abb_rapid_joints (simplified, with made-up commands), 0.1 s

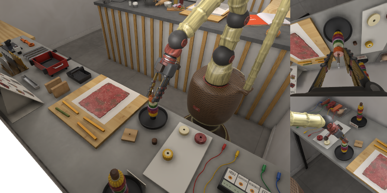R joints 0 -10 27 104 1 28 -1, 618 5 176, 51 1 -86, -1 100 0, 37. Torso joints 97. Base. Camera 1024 493 759, -43 -59 -68, -78 62 -4
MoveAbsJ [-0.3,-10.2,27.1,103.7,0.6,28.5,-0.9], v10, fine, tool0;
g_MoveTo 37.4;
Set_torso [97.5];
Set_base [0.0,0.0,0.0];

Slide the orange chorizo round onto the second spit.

MoveAbsJ [-0.3,-9.8,27.7,104.5,0.6,26.7,-0.9], v150, fine, tool0;
g_MoveTo 33.8;
Set_torso [96.2];
Set_base [-0.1,0.0,0.0];
